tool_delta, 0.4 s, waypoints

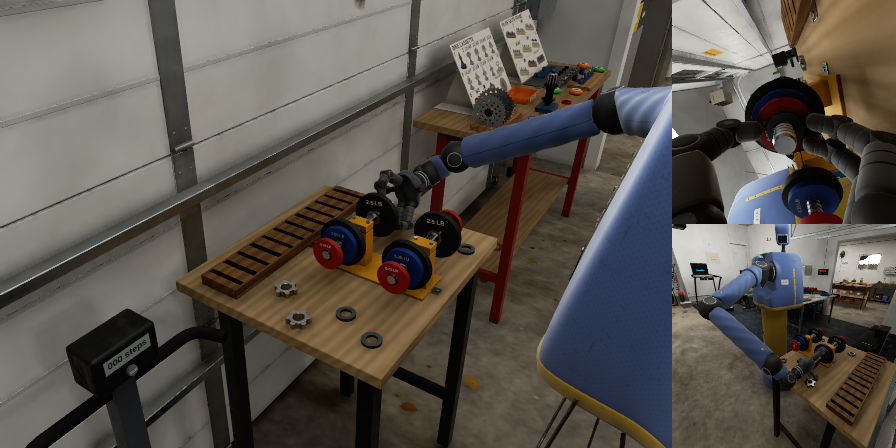R 129 726 1324, -56 0 -83, 31 93 -21, 49, tips 0 -36 159, 15 35 160, -15 35 160. Base. Camera 831, 0 50 86, 100 -1 0

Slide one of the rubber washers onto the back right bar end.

R499500471496502502505t500498503i500503503m500503504 B500500500
